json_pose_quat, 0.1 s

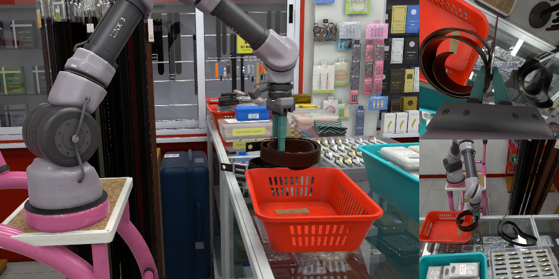R 747 122 143, 0 0 -100, -31 95 1, 16. Camera 496 -1013 419, 5 98 -22, 100 -6 -2
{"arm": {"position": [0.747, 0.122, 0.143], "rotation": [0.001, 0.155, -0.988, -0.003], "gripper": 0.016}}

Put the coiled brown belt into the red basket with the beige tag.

{"arm": {"position": [0.756, 0.074, 0.138], "rotation": [0.001, 0.072, -0.997, 0.002], "gripper": 0.010}}
